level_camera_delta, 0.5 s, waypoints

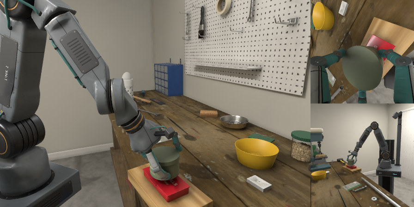R 19 306 525, 50 83 24, -75 55 -35, 87, tips 0 -53 146, 43 25 146, -45 27 146. Camera 421, -1 25 97, 100 4 0

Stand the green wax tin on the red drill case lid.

R501508501500500500485t500524496i467484491m534482491
